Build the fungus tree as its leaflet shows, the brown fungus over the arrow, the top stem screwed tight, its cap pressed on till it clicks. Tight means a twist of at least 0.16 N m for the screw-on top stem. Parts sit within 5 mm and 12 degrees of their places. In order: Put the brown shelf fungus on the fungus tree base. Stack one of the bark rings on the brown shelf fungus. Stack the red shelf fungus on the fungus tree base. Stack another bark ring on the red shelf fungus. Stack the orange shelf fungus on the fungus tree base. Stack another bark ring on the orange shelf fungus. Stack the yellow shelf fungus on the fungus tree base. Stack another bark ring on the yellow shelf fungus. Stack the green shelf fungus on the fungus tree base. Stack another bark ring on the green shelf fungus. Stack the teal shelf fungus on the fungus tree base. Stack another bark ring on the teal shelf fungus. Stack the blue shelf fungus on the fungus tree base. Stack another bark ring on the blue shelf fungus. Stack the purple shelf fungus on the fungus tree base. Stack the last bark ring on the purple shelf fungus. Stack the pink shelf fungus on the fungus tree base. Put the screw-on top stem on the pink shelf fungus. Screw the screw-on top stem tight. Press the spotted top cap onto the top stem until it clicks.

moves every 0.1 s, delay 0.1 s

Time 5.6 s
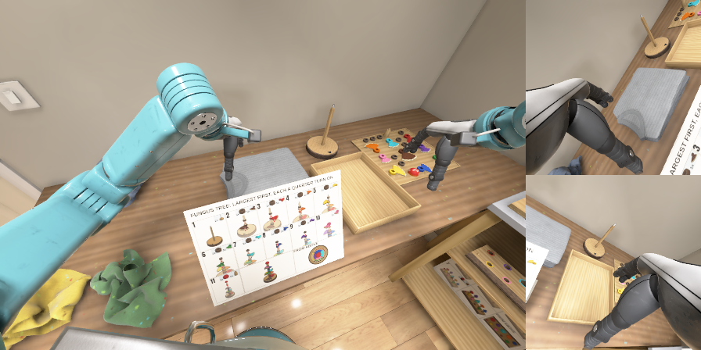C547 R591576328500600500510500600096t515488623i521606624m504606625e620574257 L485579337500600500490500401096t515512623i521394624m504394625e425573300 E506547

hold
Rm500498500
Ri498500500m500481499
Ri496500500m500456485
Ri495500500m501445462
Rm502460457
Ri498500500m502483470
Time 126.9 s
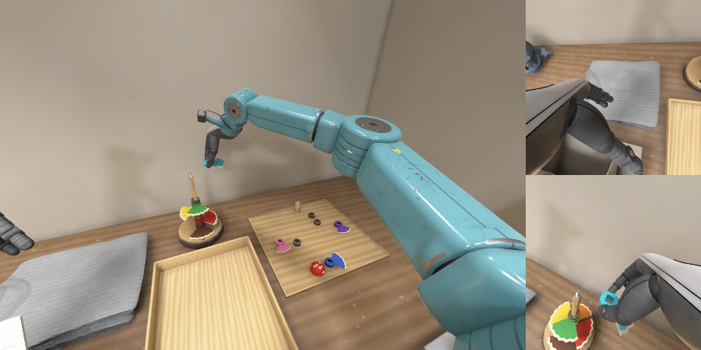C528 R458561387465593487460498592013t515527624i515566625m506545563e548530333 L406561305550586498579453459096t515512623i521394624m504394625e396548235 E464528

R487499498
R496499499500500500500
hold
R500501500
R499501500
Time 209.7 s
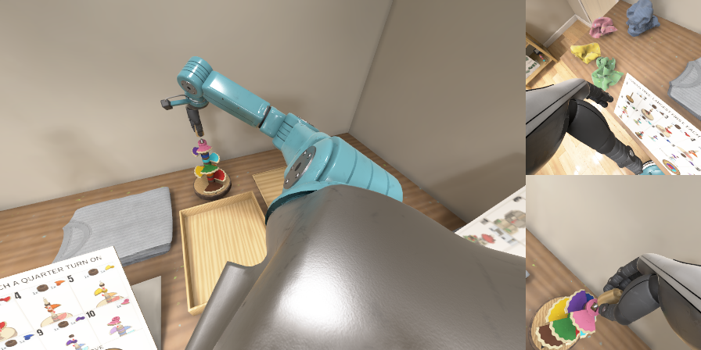C543 R447587397500600500456500590018t515529624i524562626m505562625e523567356 L367555241542586527588453512096t515512623i521394624m504394625e409542185 E429543

R500505500
hold
hold
R500501500
R500503500
R500504500
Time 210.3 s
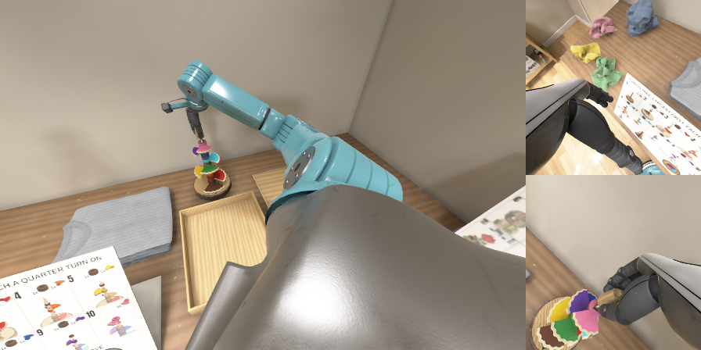C543 R447588397500600500456500590018t514529624i524562626m506563625e523568355 L367555241542586527588453512096t515512623i521394624m504394625e409542185 E429543

R501504500
R501504500
R500503500
hold
hold
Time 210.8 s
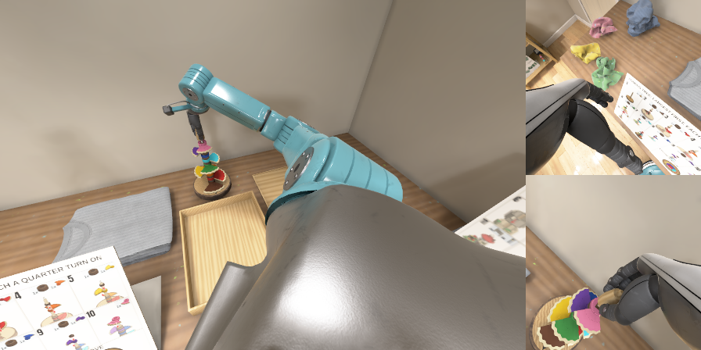C543 R447590397500600500456500590018t514529624i524561626m506563625e524568355 L367555241542586528588453512096t515512623i521394624m504394625e409542185 E429543

hold
R500498500
R500495500
R500495502
R500497502
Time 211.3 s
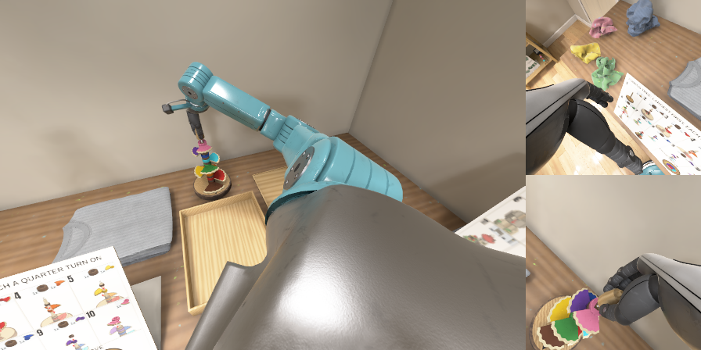C544 R447589397500600500456500590018t514529624i524561626m506563625e523568355 L367555241542586527588453512096t515512623i521394624m504394625e409542185 E429543

R500501501
R500504500
R500505500
R500505500t502518494
hold
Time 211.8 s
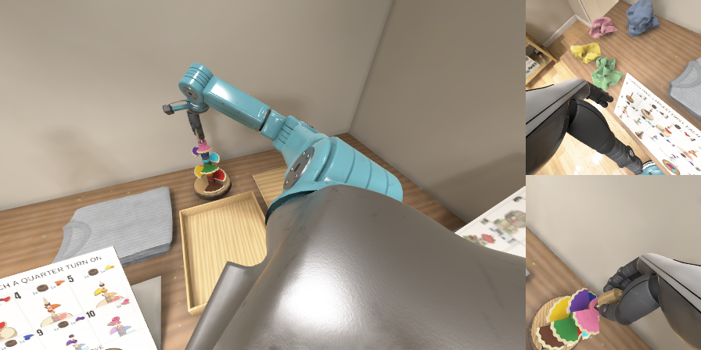C543 R447590397500600500456500590018t514529624i524561626m506563625e523568355 L367555241542586527588453512096t515512623i521394624m504394625e409542185 E429543

R500503500
hold
hold
R500499500
R500496500
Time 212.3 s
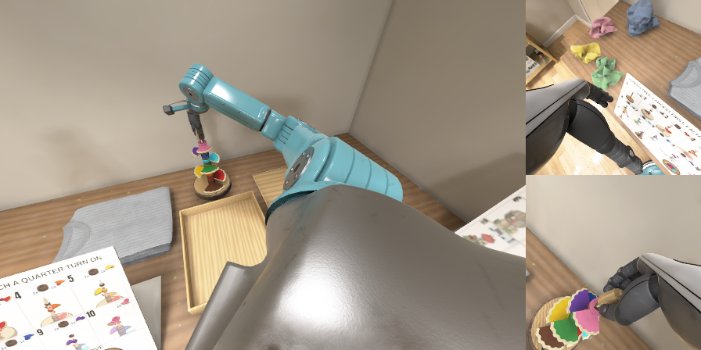C543 R447590397500600500456500590018t514529624i524561626m505563625e524568355 L367555241542586528588453512096t515512623i521394624m504394625e409542185 E429543

R499495498
R499496496
R500500497
R500504499
R500506500
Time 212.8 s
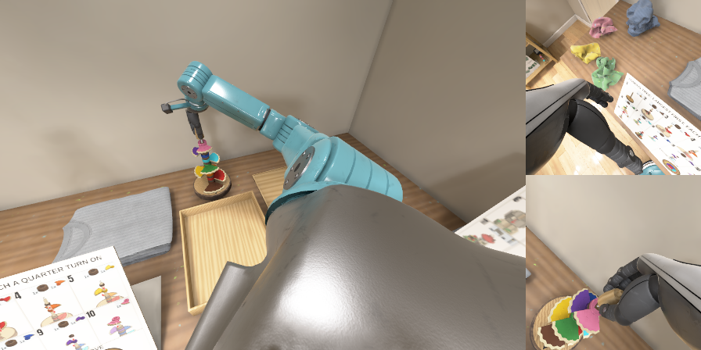C543 R447589396500600500456500590018t514529624i524561626m506563625e523568355 L367555241542586527588453512096t515512623i521394624m504394625e409542185 E429543

R500505500
R500503500
hold
hold
R500499500
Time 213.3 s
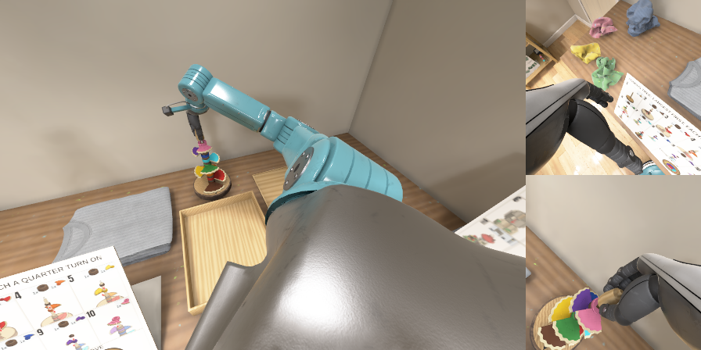C543 R447590396500600500456500590018t514529624i524561626m505562625e524568355 L367555241542586528588453512096t515512623i521394624m504394625e409542185 E429543

R500495500
R499495501t503518495
R499497501
R499501501
R500503501
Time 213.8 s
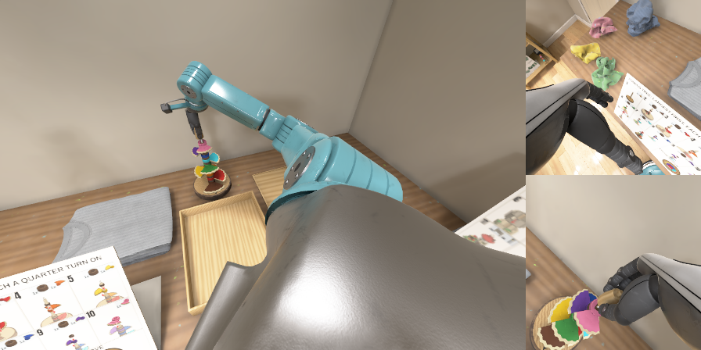C543 R447588396500600500456500590018t515529624i524561626m505562625e523568355 L367555241542586527588453512096t515512623i521394624m504394625e409542185 E429543

R500505500
R500505500
hold
R500503500
hold
